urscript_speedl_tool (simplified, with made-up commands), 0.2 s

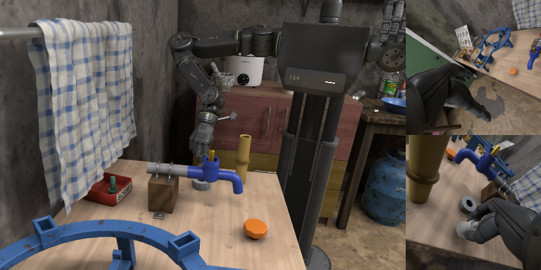R 29 416 855, 0 100 0, -32 0 -95, 19, tips 12 21 104, 20 52 105, 5 54 105, -8 34 55, -18 33 50. L 392 9 659, 0 100 0, 49 0 87, 81, tips 13 10 103, 18 -89 104, 3 -89 105, -11 -90 102, -24 -88 86. Base. Camera 1315, 2 36 93, 100 -6 0

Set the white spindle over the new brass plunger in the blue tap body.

right: speedl(in_tool([0.036, 0.090, -0.176, 0.00, 0.01, -0.13]), a=5)
right: rq_move(246)
right: set_thumb([0.000, 0.013, 0.002])
right: set_index([-0.002, -0.007, 0.002])
right: set_middle([0.000, -0.007, -0.001])
right: set_ring([0.000, 0.000, -0.007])
right: set_little([0.002, 0.000, -0.006])
left: speedl(in_tool([0.000, 0.000, 0.000, 0.00, 0.00, 0.00]), a=5)
left: rq_move(0)
left: set_thumb([0.000, 0.000, 0.000])
left: set_index([0.000, 0.000, 0.000])
left: set_middle([0.000, 0.000, 0.000])
left: set_ring([0.000, 0.000, 0.000])
left: set_little([0.000, 0.000, 0.000])
set_base([0.000, 0.000, 0.00])
